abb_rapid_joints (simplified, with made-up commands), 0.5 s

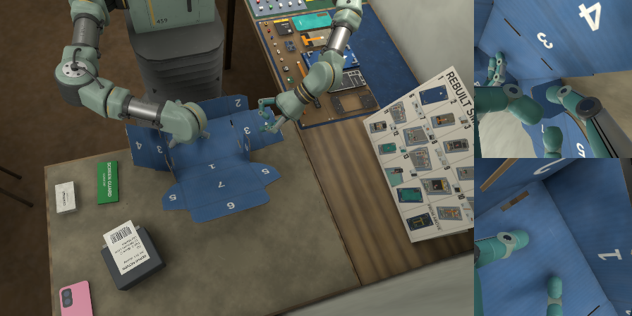R joints 97 15 -100 79 -100 116 81, 464 -52 874, -39 0 -92, -49 85 21, 103, tips 0 -37 144, 84 48 139, -37 24 145. L joints 115 50 -128 96 -46 52 85, 532 178 917, 11 -69 -71, 13 72 -68, 9, tips 0 0 147, 16 -9 108, -16 -9 108. Torso joints 253. Base. Camera 963 -97 1769, -38 18 -91, 28 96 7
T_ROB_R: MoveAbsJ [97.2,15.5,-99.5,78.8,-100.1,116.0,81.4], v10, fine, tool0;
T_ROB_R: g_MoveTo 102.8;
T_ROB_R: Set_thumb [0.0,-37.1,144.0];
T_ROB_R: Set_index [84.2,48.2,138.8];
T_ROB_R: Set_middle [-36.9,24.1,145.0];
T_ROB_L: MoveAbsJ [115.4,50.2,-127.6,96.1,-46.2,51.8,85.1], v10, fine, tool0;
T_ROB_L: g_MoveTo 9.1;
T_ROB_L: Set_thumb [0.0,0.1,146.8];
T_ROB_L: Set_index [16.3,-9.4,108.0];
T_ROB_L: Set_middle [-16.2,-9.4,108.2];
Set_torso [253.3];
Set_base [0.0,0.0,0.0];

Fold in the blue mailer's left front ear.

T_ROB_R: MoveAbsJ [96.8,15.0,-100.4,78.3,-100.3,116.4,81.0], v10, fine, tool0;
T_ROB_R: g_MoveTo 105.0;
T_ROB_R: Set_thumb [0.0,-37.8,144.3];
T_ROB_R: Set_index [83.8,48.5,139.3];
T_ROB_R: Set_middle [-41.0,20.4,146.5];
T_ROB_L: MoveAbsJ [115.2,68.7,-124.9,121.8,-63.6,52.0,107.4], v300, fine, tool0;
T_ROB_L: g_MoveTo 9.4;
T_ROB_L: Set_index [16.4,-9.4,107.9];
T_ROB_L: Set_middle [-16.6,-9.6,108.6];
Set_base [0.0,-0.1,0.0];
